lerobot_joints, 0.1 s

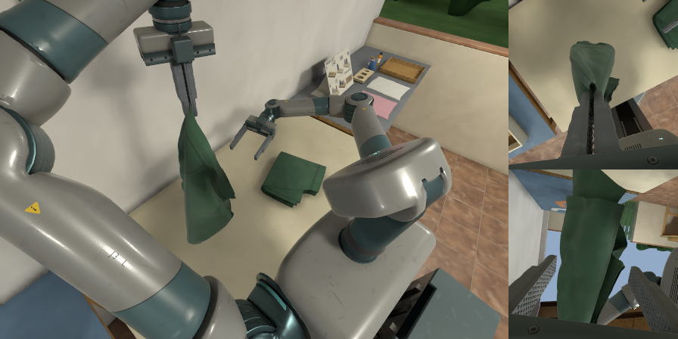R joints 90 51 -105 89 -6 71 77, 552 -140 335, -36 91 -18, -93 -37 0, 98. L joints 136 22 -91 84 135 -110 61, 479 82 648, -4 1 -100, -17 -99 0, 3. Torso joints 765. Base. Camera 58 263 955, 48 -45 -75, -64 -77 5
{"right_j1.pos": 90.0, "right_j2.pos": 50.7, "right_j3.pos": -105.1, "right_j4.pos": 89.0, "right_j5.pos": -5.8, "right_j6.pos": 71.3, "right_j7.pos": 77.4, "right_grip.pos": 77, "left_j1.pos": 136.5, "left_j2.pos": 21.5, "left_j3.pos": -90.6, "left_j4.pos": 84.3, "left_j5.pos": 134.9, "left_j6.pos": -109.9, "left_j7.pos": 60.8, "left_grip.pos": 3, "t1.pos": 765.5, "forward.pos": 0.0, "left.pos": 0.0, "turn_left.pos": 0.0}

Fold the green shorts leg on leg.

{"right_j1.pos": 90.0, "right_j2.pos": 50.7, "right_j3.pos": -105.1, "right_j4.pos": 89.0, "right_j5.pos": -5.8, "right_j6.pos": 71.3, "right_j7.pos": 77.4, "right_grip.pos": 77, "left_j1.pos": 136.5, "left_j2.pos": 21.5, "left_j3.pos": -90.6, "left_j4.pos": 84.1, "left_j5.pos": 134.9, "left_j6.pos": -110.0, "left_j7.pos": 60.7, "left_grip.pos": 0, "t1.pos": 765.5, "forward.pos": 0.0, "left.pos": 0.0, "turn_left.pos": 0.0}
